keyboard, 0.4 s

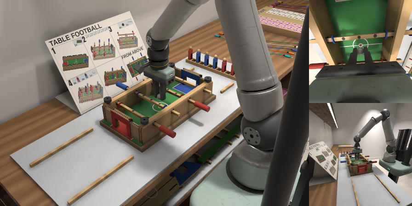R -6 633 968, 0 100 0, -72 0 70, 20. Base. Camera 715, -2 57 82, 100 4 0

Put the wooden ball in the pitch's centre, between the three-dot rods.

> f7 x20
